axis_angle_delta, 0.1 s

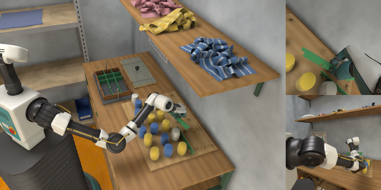R 539 -609 125, 9 -5 -99, 90 -43 10, 0, tips 15 39 124, 23 52 126, 7 52 125, -10 41 58, -20 38 54. Base. Camera -374 -944 1116, 64 40 -65, 53 -85 0

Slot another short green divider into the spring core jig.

position: 1.0 5.8 0.3; rotation: 0.05 0.03 1.00 9.5; gripper: 0.0; thumb: 0.5 3.6 -2.0; index: -0.5 -2.1 -1.0; middle: -0.2 -1.6 -1.0; ring: 0.0 0.0 -0.1; little: 0.1 0.0 0.0
base: 0.0 0.0 0.0
